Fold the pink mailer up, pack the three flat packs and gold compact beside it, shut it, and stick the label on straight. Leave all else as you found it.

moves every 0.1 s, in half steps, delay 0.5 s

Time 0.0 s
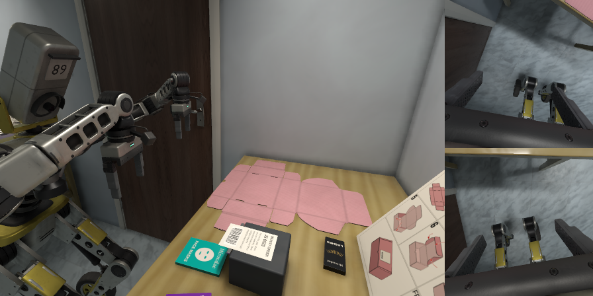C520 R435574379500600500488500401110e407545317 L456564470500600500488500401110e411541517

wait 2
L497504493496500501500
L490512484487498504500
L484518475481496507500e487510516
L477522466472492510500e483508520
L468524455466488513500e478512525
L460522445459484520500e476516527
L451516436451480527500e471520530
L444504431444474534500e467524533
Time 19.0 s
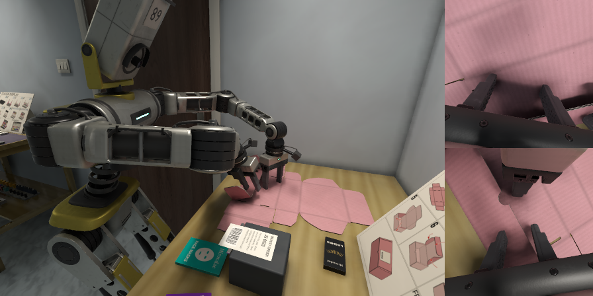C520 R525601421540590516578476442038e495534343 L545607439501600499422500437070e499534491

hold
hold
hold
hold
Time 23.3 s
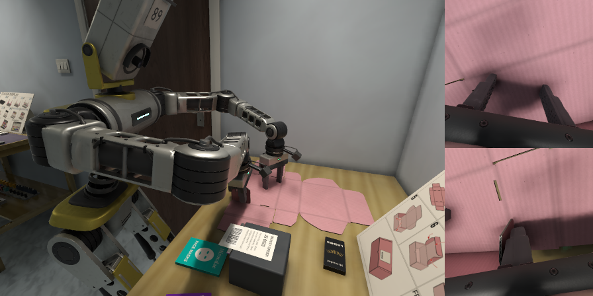C520 R516602406509598518467520408000e492538328 L545607439501600499422500437070e499534491

R487502516
hold
hold
hold
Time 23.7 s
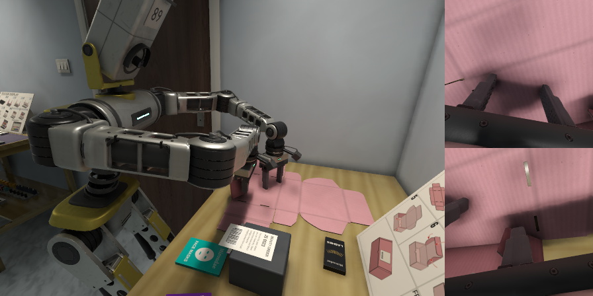C520 R517600419498598518465516408000e494539341 L545607439501600499422500437070e499534491

hold
R505502497
R517498480502500498500
R532496460505500495500
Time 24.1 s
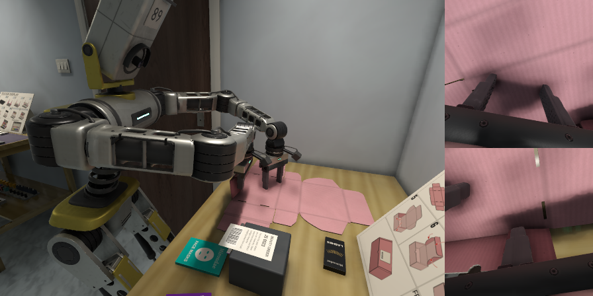C520 R513600423497599517465515407000e495538345 L545607439501600499422500437070e499534491

R531492444503500492500
R517492438499500492500
R498490433495500491500
R490490430495500493532
R518492434490500499500
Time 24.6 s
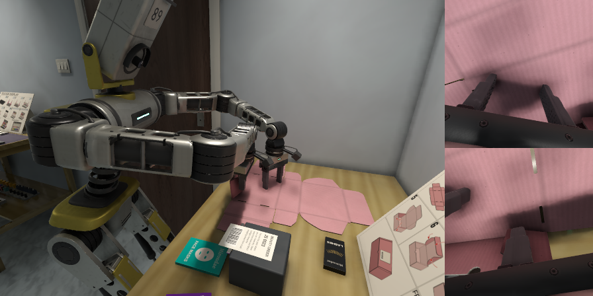C520 R516600420499598518465516408000e495538343 L545607439501600499422500437070e499534491

R554498439485500504540
R573504448485500506524
R573512456489500506512
R566522467493500505500
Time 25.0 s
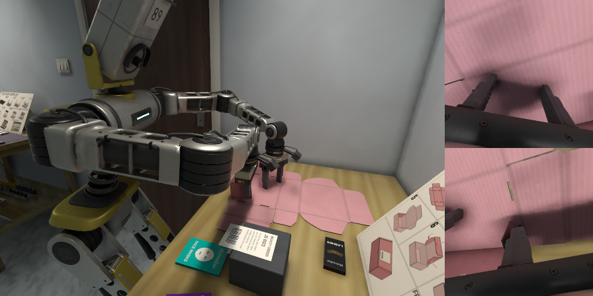C520 R518598406505598517466518408000e493536331 L545607439501600499422500437070e499534491

R558532478496500501506
R555536486
R550536489
R533522493
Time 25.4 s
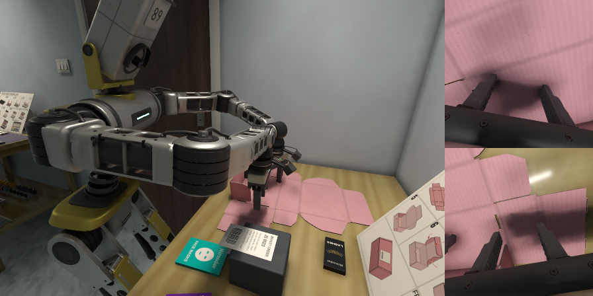C520 R528597394503600508466509406064e492534326 L545607439501600499422500437070e499534491

R512510498
hold
hold
hold
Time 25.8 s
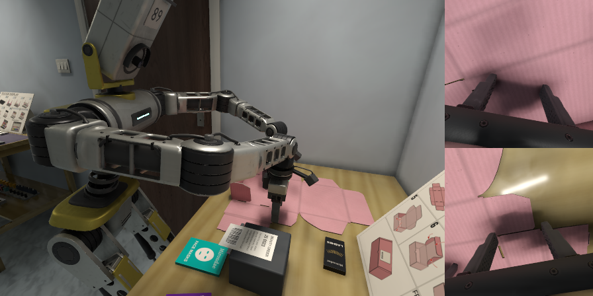C520 R539602389502600506466506406070e493537332 L545607439501600499422500437070e499534491

hold
R502502502
hold
hold
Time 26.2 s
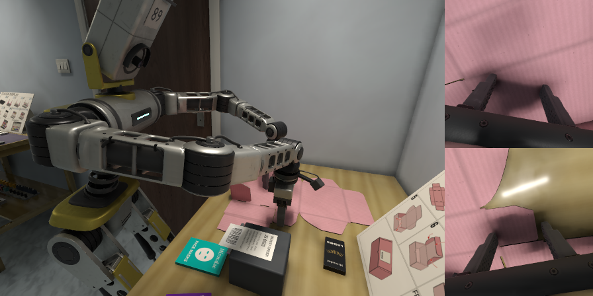C520 R543605389502600506466506406070e493539334 L545607439501600499422500437070e499534491

hold
R502510502
R503516507
R506514513
R507506517
R508506515
R505504509
R505492509
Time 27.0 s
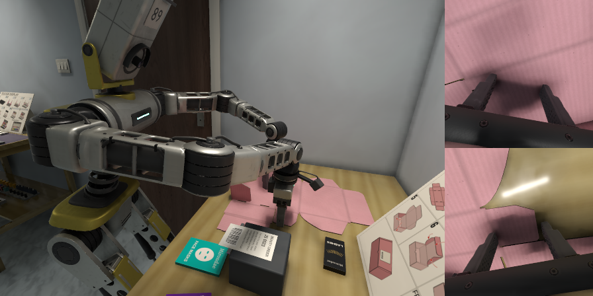C520 R543606389502600506466506406070e493539334 L545607439501600499422500437070e499534491

R505478509
R506466511
R506468513
R503490507
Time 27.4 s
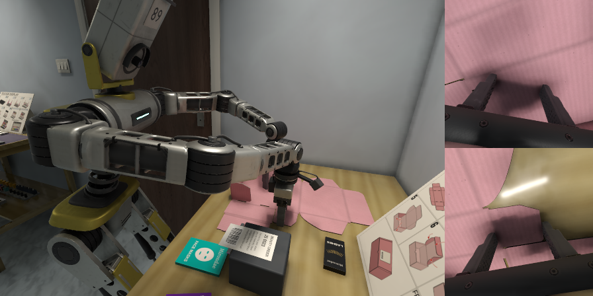C520 R544607390502600504466505406072e494540337 L545607439501600499422500437070e499534491

R499514496
R498528490504500499500
R498530490506500499500
R502520498506500499500
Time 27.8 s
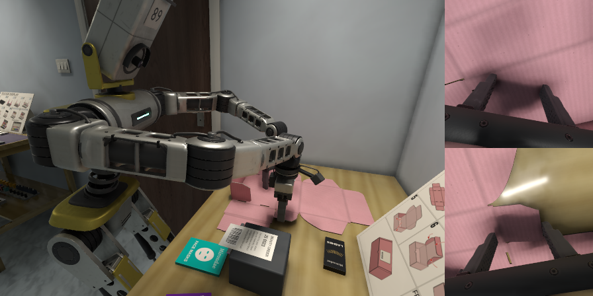C520 R544602391502600505466505406071e494538337 L545607439501600499422500437070e499534491

R504506511506500499500
R508484515505500497500
R508466515504500499500
R511452524506500499500
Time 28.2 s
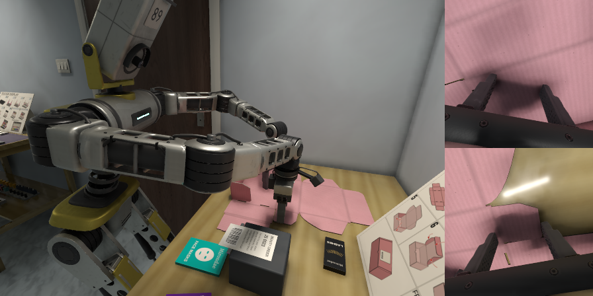C520 R543604390503600507466507406070e494538335 L545607439501600499422500437070e499534491

R513452534507500497500
R518460543509498495500
R519470549511498496489
R519484545509500497500
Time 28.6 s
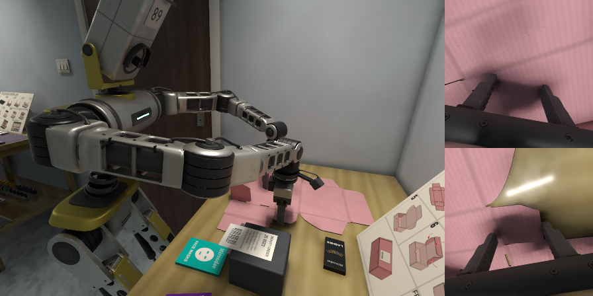C520 R544604391504599510466511407071e493539333 L545607439501600499422500437070e499534491

R518496543506500499486
R514510539504500499500
R513518532506500499490
R514526530511500496500
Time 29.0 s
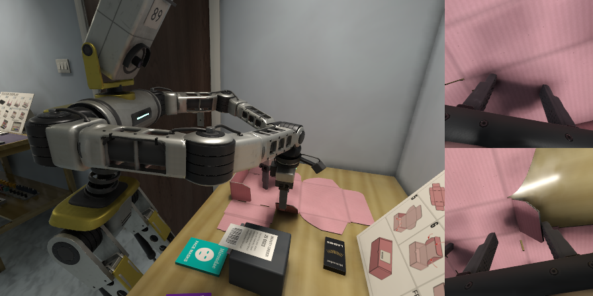C520 R546594397506599514467515407066e494535336 L545607439501600499422500437070e499534491

R514530528515500494500
R510534526513500494500
R509536520511500496500
R506534515
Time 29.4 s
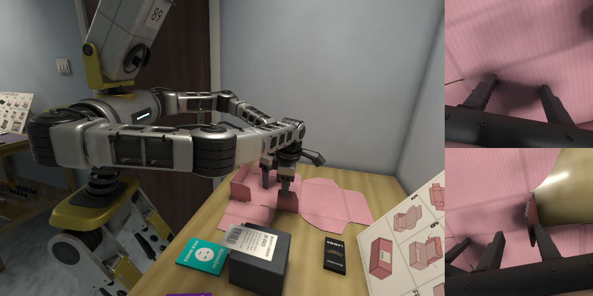C520 R549594406507598519467520408036e495535344 L545607439501600499422500437070e499534491

R505530509502500500497
R503520505
hold
hold
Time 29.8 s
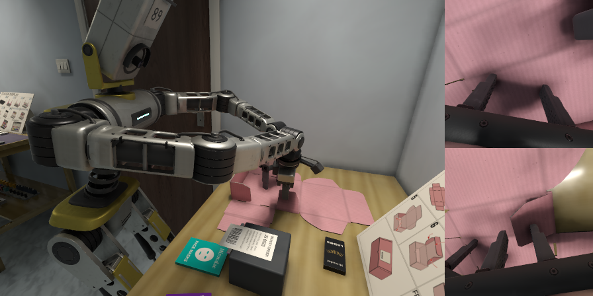C520 R551600412510596527468529410036e495540346 L545607439501600499422500437070e499534491

hold
hold
hold
hold
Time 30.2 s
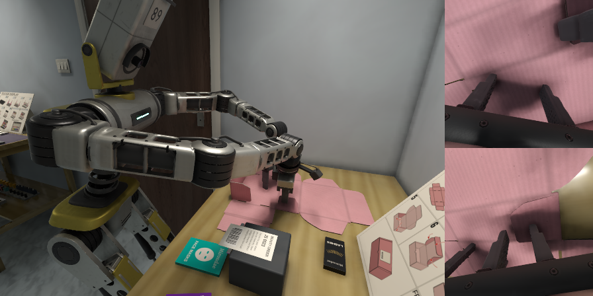C520 R552604413511595529468531410034e494543348 L545607439501600499422500437070e499534491

R504504503
R502486500498500502500
R501466494493500503500 L495520507502498502483
R496452483489500504500 L494486523502488502500
R488448470485500506505 L493448544502476502469
R471438463478500509500 L492416551498468500500
R456434471474500510518 L479414558496462499481
R447466518476500509500 L466430566493460503500e454466564
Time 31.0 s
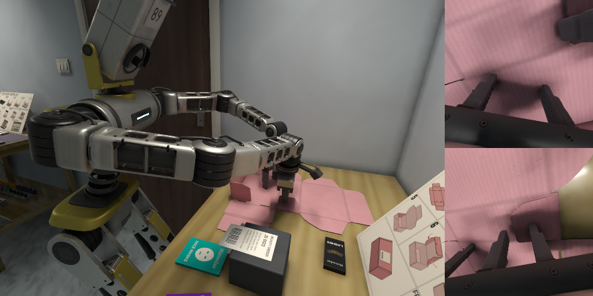C520 R551602413510596528468529410033e494542348 L545607439501600499422500437070e499534491

R441508566481500505513 L453444570493458505485
R441542580485500504500 L441458570493462507500
R453560568489500504500 L431468566493468505500
R472578540 L420486559495480503500
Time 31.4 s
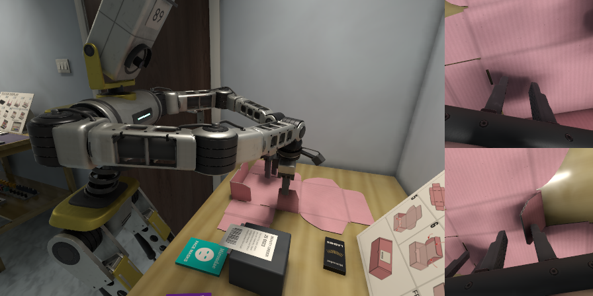C520 R549591407506598517467518407038e495534346 L544597446500600500433499426034e495530498

R489584517 L415508552498492500500
R500562502 L434544539501498492500
R500534500 L457576528503498482500
R500520500 L479596521502498474500
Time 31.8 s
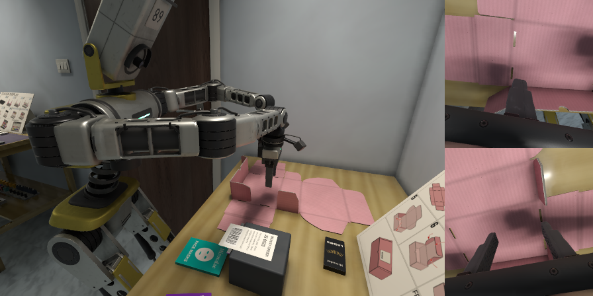C520 R537590416501600502466503406069e495531356 L534584460498600494457494410000e483524513

R500518500 L490594515502500472500
R500524500 L497560506501500482500
R500530500 L502522502
R500532500
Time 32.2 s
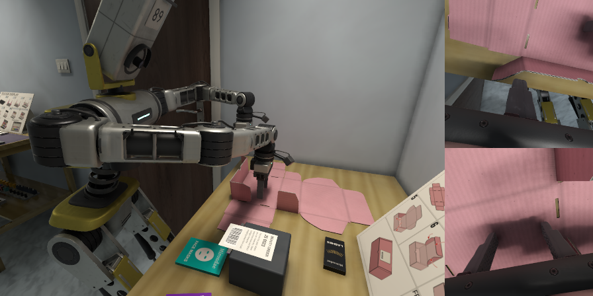C520 R533605422500600500466500406069e493539363 L518586471501600492466493406000e466528525

hold
hold
hold
hold
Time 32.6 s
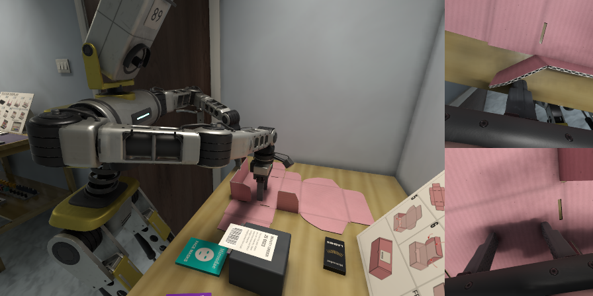C520 R533607422500600500466500406069e493540363 L514603474518598494466500406000e457532529

L506502501
L506504501
hold
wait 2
L533504521495502503500
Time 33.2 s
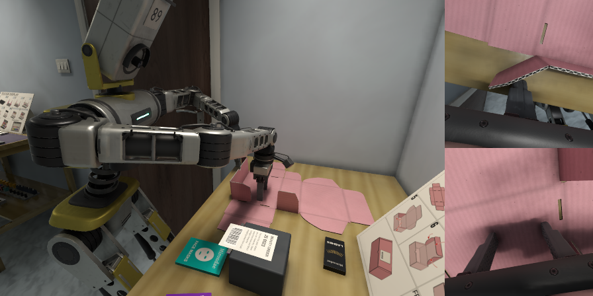C520 R533607422500600500466500406069e493540363 L515603474518598494467500406000e457532529

L563506536489504506500
L579504524483504507500e537494485
L579500498482502511500e556492476
L572496468485502516500
L558494448489502523500
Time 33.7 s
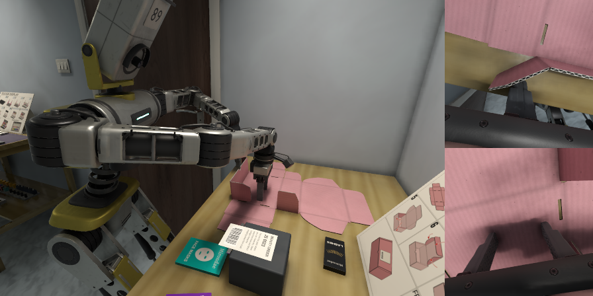C520 R533607422500600500466500406069e493540363 L515604474518598494467500406000e457532529

L535492430496502524500
L512492423505500523500
L490494432509500520500
L476496446510500516500
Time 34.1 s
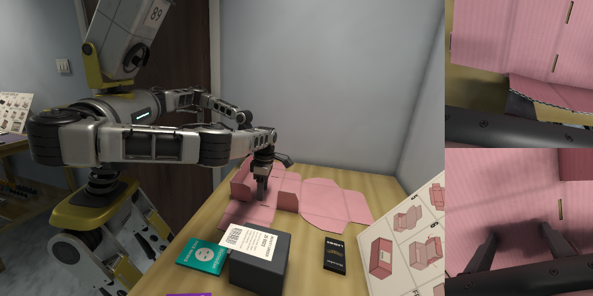C520 R533607422501600500466500406069e493540363 L529604478512598483465488407000e465532526

Re498518502 L466496460511500510500e517486482
L460498472511500506500e510484489
L460500482508500503500
L465502491504500503500
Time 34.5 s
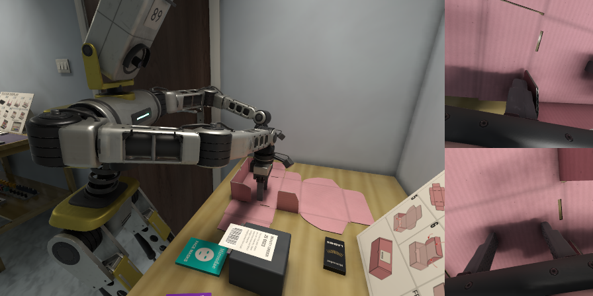C520 R533607422500600500466500406069e493540363 L537602465496598480466479408000e481532515

L480504499502500500500
hold
hold
hold
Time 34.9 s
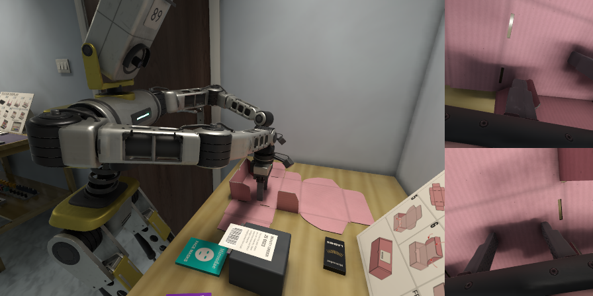C520 R533607422500600500466500406069e493540363 L530600455488599488468485407000e486529510

hold
L506502501
L530498504496500501500
L553496512492500501500
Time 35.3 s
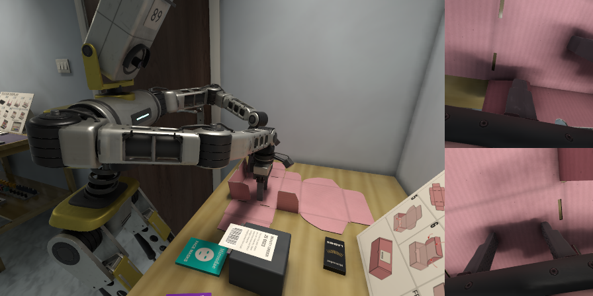C520 R533607422500600500466500406069e493540363 L524600454488599490468487406000e485529512

L559494525492500497500
L555494541495500493500
L544490555495500491500
L539490561497500491532
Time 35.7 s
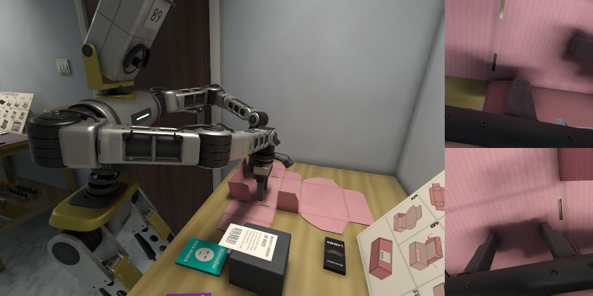C520 R533607422500600500466500406069e493540363 L525600454488599490468486406000e485529511

L559494541505500493500e512494488
L583498515513500494540e544492452
L592506494515500494524e557498432
L587516487513500494518e556508425
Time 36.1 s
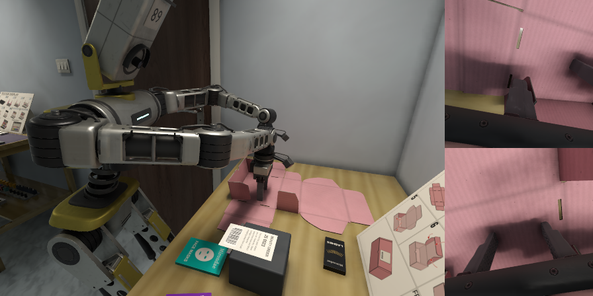C520 R533607422500600500466500406069e493540363 L537598461491598485467483407000e486530511

L573526483e547514428
L560534479504500499507
L554538478
L550536477
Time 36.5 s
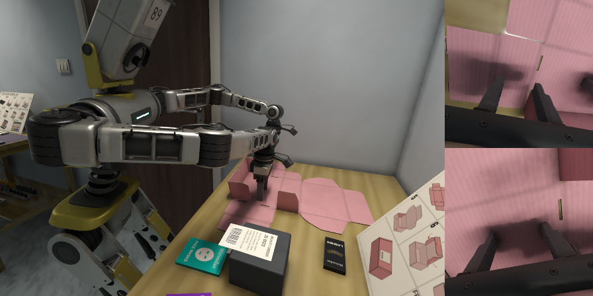C520 R533607422500600500466500406069e493540363 L550596468496599489466489406056e488529508

L533526485
hold
hold
hold
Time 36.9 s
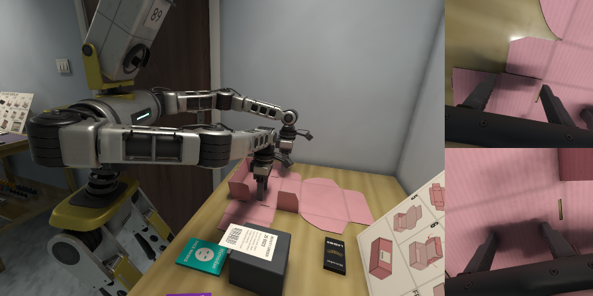C520 R533607422500600500466500406069e493540363 L564601464498600494466494406070e498532493

hold
hold
L502506498
hold
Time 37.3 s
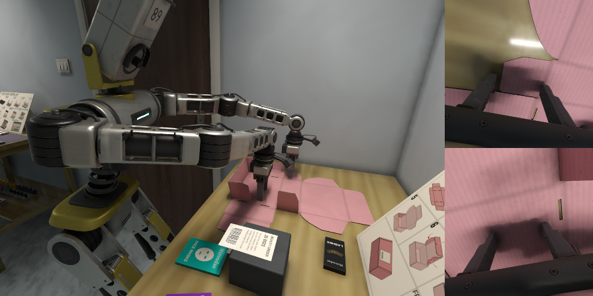C520 R533607422500600500466500406069e493540363 L569605462498600494466494406070e502536483

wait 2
L502512498
L501518496
L500516490
L498508486
L496508485
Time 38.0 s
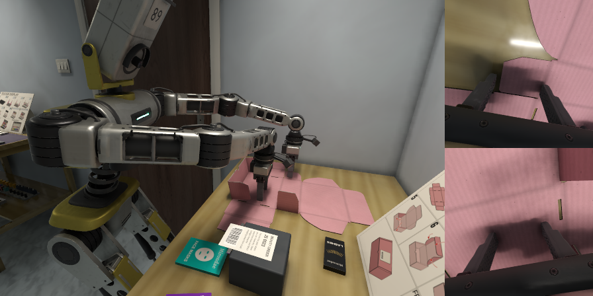C520 R533607422500600500466500406069e493540363 L569605461498600494466494406070e502536483

L499506492
L501494494
L499480494
L500468490
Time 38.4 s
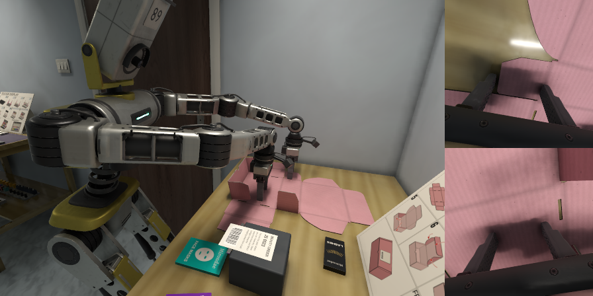C520 R533607422501600500466500406069e493540363 L569607461499600495467495406071e502537483

L498472490
L501492496
L505518507
L508532513495500503500
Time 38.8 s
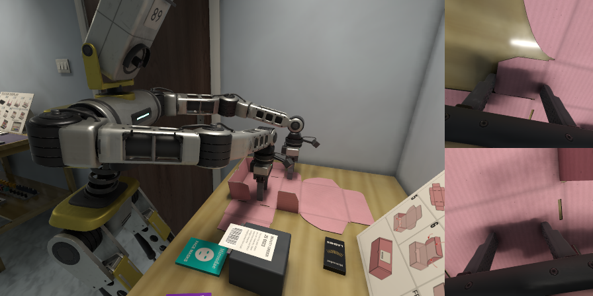C520 R533607422500600500466500406069e493540363 L568606460499600495466495406072e502536483

L508532515493500503500
L504522503493500503500
L500506490496500501500
L498484486496500501500
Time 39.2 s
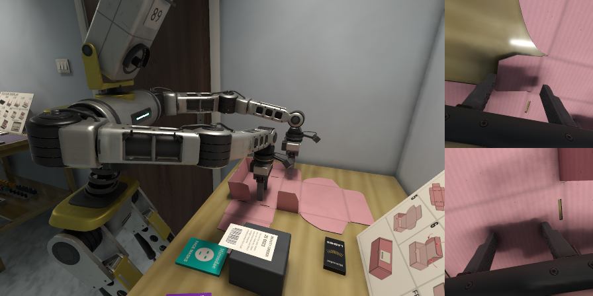C520 R533607422500600500466500406069e493540363 L568601459499600495466495406070e502534484

L498466488494500499500
L495458479489500490500e485466544
L493458469485500480500
L488462458484502485500
